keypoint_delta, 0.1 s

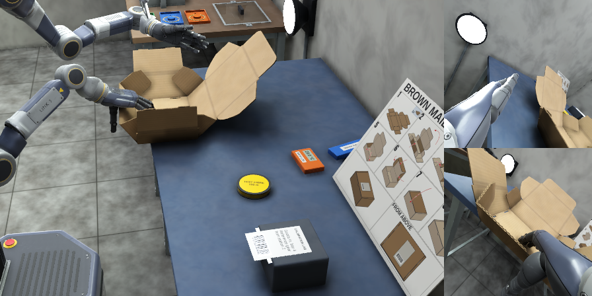R -260 815 1365, 19 98 8, 91 -21 36, 96, tips 15 -12 123, 21 106 124, 4 107 125, -12 107 121, -28 103 103. L -149 725 1703, 20 25 -95, -98 3 -20, 27, tips 56 -104 75, 26 -140 101, 4 -151 106, -18 -145 97, -39 -121 88. Base. Camera 1638, 0 55 83, 100 0 0

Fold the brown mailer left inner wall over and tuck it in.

R501506500497496499486506495i500500500m500486502r500500501l500501500 L506503503509490498500492498t500500500i500497496m500497496r500500500l499498497 B500500500
